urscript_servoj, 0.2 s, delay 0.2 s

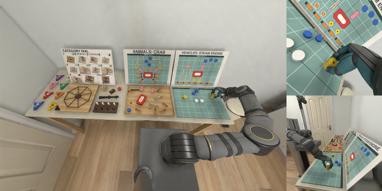R joints 90 76 70 71 -46 46 -40, 462 -386 64, 0 1 -100, 100 8 0, 21, tips 13 22 105, 18 57 106, 4 55 105. Torso joints 480. Base. Camera 10 160 700, 56 2 -83, 4 -100 0
servoj([1.5741, 1.3289, 1.2259, 1.2418, -0.7998, 0.7965, -0.7035])
rq_move(189)
set_thumb([0.013, 0.022, 0.105])
set_index([0.018, 0.057, 0.106])
set_middle([0.004, 0.055, 0.105])
set_torso([0.480])
set_base([0.000, 0.000, 0.0000])

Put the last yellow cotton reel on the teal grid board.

servoj([1.5594, 1.3550, 1.1938, 1.1983, -0.8102, 0.7631, -0.7005])
rq_move(235)
set_thumb([0.014, 0.037, 0.101])
set_index([0.017, 0.046, 0.103])
set_middle([0.004, 0.051, 0.103])
